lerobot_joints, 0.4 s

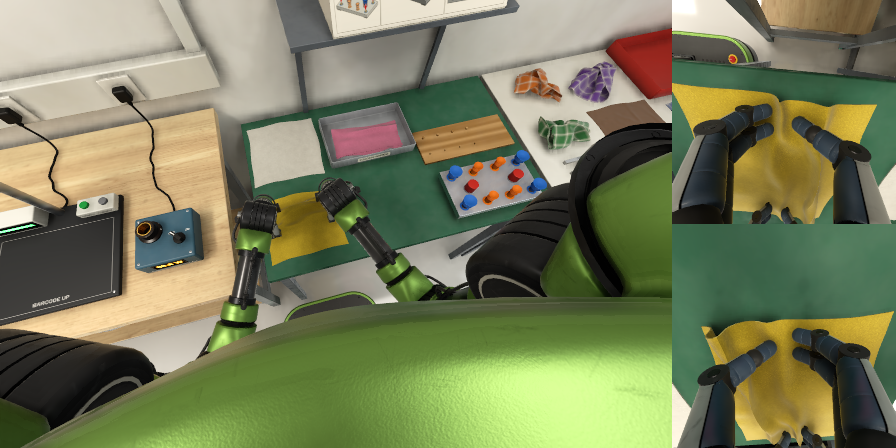R joints -24 -10 110 -16 -64 -154, 439 -94 816, -1 0 -100, -100 0 1, 16, tips 0 -17 143, 12 17 145, -12 16 145. L joints -23 -11 111 -16 -64 -155, 435 99 816, -1 0 -100, 100 0 -1, 20, tips 0 17 143, 12 -21 145, -12 -18 145. Torso joints 651. Base. Head -15 69. Camera 85 -14 1630, 35 -9 -93, -26 -97 0
{"right_j1.pos": -23.5, "right_j2.pos": -9.8, "right_j3.pos": 110.0, "right_j4.pos": -16.3, "right_j5.pos": -64.2, "right_j6.pos": -154.3, "right_grip.pos": 13, "right_thumb_x.pos": 0.0, "right_thumb_y.pos": -16.6, "right_thumb_z.pos": 143.1, "right_index_x.pos": 11.5, "right_index_y.pos": 17.2, "right_index_z.pos": 145.1, "right_middle_x.pos": -11.5, "right_middle_y.pos": 16.0, "right_middle_z.pos": 144.9, "left_j1.pos": -23.2, "left_j2.pos": -10.6, "left_j3.pos": 110.8, "left_j4.pos": -16.2, "left_j5.pos": -64.2, "left_j6.pos": -154.7, "left_grip.pos": 15, "left_thumb_x.pos": 0.0, "left_thumb_y.pos": 17.2, "left_thumb_z.pos": 143.1, "left_index_x.pos": 11.5, "left_index_y.pos": -20.9, "left_index_z.pos": 145.4, "left_middle_x.pos": -11.5, "left_middle_y.pos": -18.0, "left_middle_z.pos": 144.9, "t1.pos": 650.6, "forward.pos": 0.0, "left.pos": 0.0, "turn_left.pos": 0.0, "pan.pos": -14.9, "tilt.pos": 68.7}

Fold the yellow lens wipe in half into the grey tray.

{"right_j1.pos": -23.8, "right_j2.pos": -10.3, "right_j3.pos": 110.5, "right_j4.pos": -16.4, "right_j5.pos": -64.2, "right_j6.pos": -154.0, "right_grip.pos": 7, "right_thumb_x.pos": 0.0, "right_thumb_y.pos": -12.8, "right_thumb_z.pos": 143.3, "right_index_x.pos": 11.5, "right_index_y.pos": 12.7, "right_index_z.pos": 145.3, "right_middle_x.pos": -11.5, "right_middle_y.pos": 12.6, "right_middle_z.pos": 144.9, "left_j1.pos": -23.5, "left_j2.pos": -11.3, "left_j3.pos": 111.2, "left_j4.pos": -16.4, "left_j5.pos": -63.9, "left_j6.pos": -154.3, "left_grip.pos": 9, "left_thumb_x.pos": 0.0, "left_thumb_y.pos": 14.1, "left_thumb_z.pos": 143.2, "left_index_x.pos": 11.5, "left_index_y.pos": -15.1, "left_index_z.pos": 145.1, "left_middle_x.pos": -11.5, "left_middle_y.pos": -14.8, "left_middle_z.pos": 145.0, "t1.pos": 650.4, "forward.pos": 0.0, "left.pos": -0.2, "turn_left.pos": 0.0, "pan.pos": -14.9, "tilt.pos": 68.7}
